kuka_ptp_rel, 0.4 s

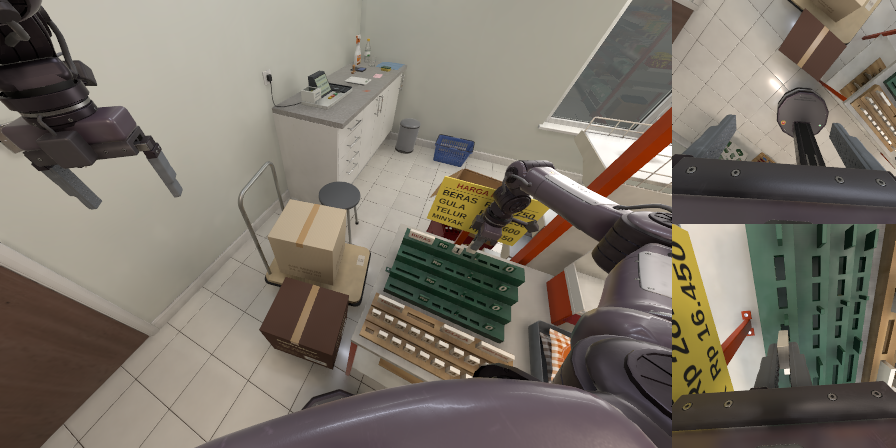R joints 68 67 -82 52 -76 1 25, 463 -588 216, 0 1 -100, -76 65 1, 11. L joints 156 28 -139 95 -80 53 136, 475 226 596, 0 0 -100, 0 -100 0, 110. Torso joints 900. Base. Head -14 48. Camera 134 -22 829, 65 -16 -75, -24 -97 0

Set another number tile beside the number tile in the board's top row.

R: PTP_REL {A1 -1.72, A2 -1.18, A3 -0.29, A4 -1.74, A5 1.97, A6 0.68, A7 -0.50}
R: GRIP(0.0)
L: PTP_REL {A1 -0.08, A2 -0.10, A3 0.02, A4 -0.10, A5 0.01, A6 0.02, A7 0.01}
